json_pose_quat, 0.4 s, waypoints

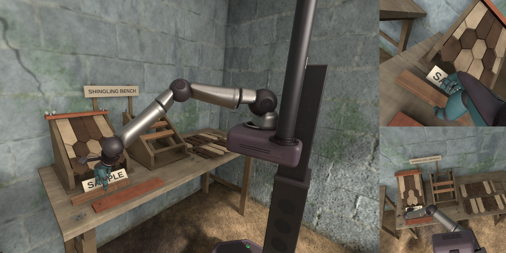R 588 437 803, 0 0 -100, 99 -16 0, 46, tips 15 16 124, 21 77 125, 4 77 125, -13 78 122, -28 79 109. Base. Camera -134 812 1264, 55 -80 -25, -81 -58 4
{"arm": {"position": [0.588, 0.437, 0.803], "rotation": [0.002, 0.763, 0.647, 0.000], "gripper": 0.046, "thumb": [0.015, 0.016, 0.124], "index": [0.021, 0.077, 0.125], "middle": [0.004, 0.077, 0.125], "ring": [-0.013, 0.078, 0.122], "little": [-0.028, 0.079, 0.109]}, "base": [0.000, 0.000, 0.000]}

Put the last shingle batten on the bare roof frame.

{"arm": {"position": [0.589, 0.437, 0.782], "thumb": [0.015, 0.017, 0.124]}}
